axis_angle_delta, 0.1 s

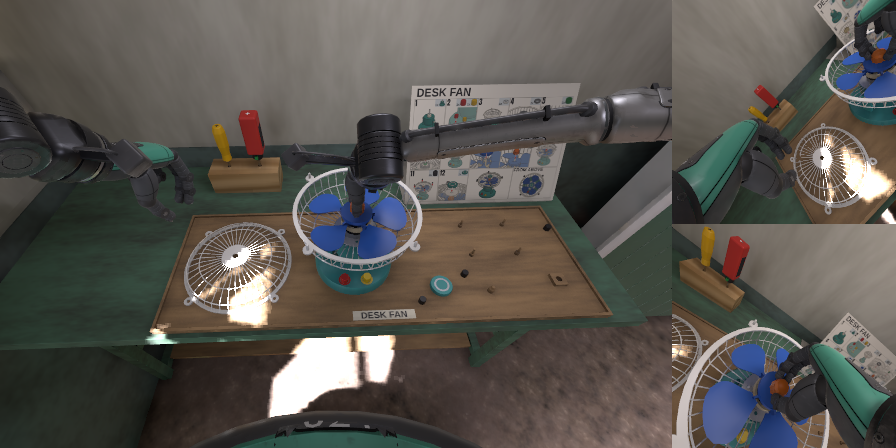R 469 -38 1033, 0 0 -100, 100 -4 0, 21, tips 16 28 124, 24 63 125, 6 65 125, -10 42 56, -22 42 51. L 410 254 1091, 0 0 -100, -98 22 0, 23, tips 15 -28 124, 24 -66 125, 7 -65 126, -10 -40 66, -21 -39 60. Base. Head 0 49. Camera 88 1 1427, 64 0 -77, 0 -100 0

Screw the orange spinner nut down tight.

right position: 0.1 -0.1 0.0; rotation: 0.00 -0.01 -1.00 30.1; gripper: 0.6; thumb: 0.0 1.0 -0.3; index: -0.1 -0.5 -0.1; middle: -0.1 -0.7 -0.2; ring: 0.0 0.0 0.0; little: 0.0 0.0 0.0
left position: 0.0 0.0 -0.1; gripper: 2.2; thumb: 0.0 0.0 0.0; middle: 0.0 0.0 0.0; ring: 0.0 -0.1 0.0; little: 0.0 0.0 -0.1
base: 0.0 0.0 0.0
head: 0.0 -0.1
